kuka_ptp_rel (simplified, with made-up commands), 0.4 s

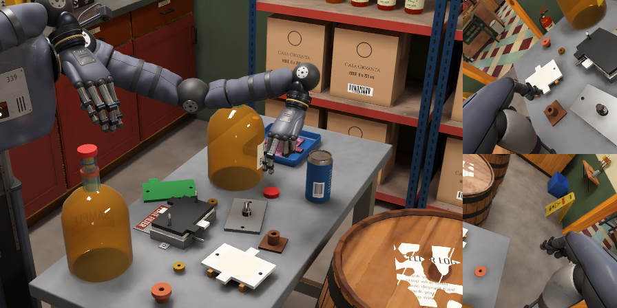R joints 116 13 -80 96 -100 98 -99, 494 34 459, 0 0 -100, 100 0 0, 96, tips 15 -12 123, 21 106 124, 4 106 125, -13 107 122, -28 104 102. L joints 54 43 7 46 58 -115 -95, 539 518 195, 2 0 -100, -25 97 -1, 96, tips 15 12 123, 24 -106 124, 6 -105 125, -10 -40 66, -21 -39 60. Torso joints 818. Camera 1517 -562 987, -65 60 -47, 68 73 0

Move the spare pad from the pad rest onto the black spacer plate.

R: PTP_REL {A1 -0.02, A2 0.01, A3 -0.01, A4 -0.09, A5 -0.01, A6 -0.03, A7 -0.09}
L: PTP_REL {A1 -3.97, A2 -0.99, A3 -13.55, A4 13.26, A5 15.02, A6 7.34, A7 14.98}
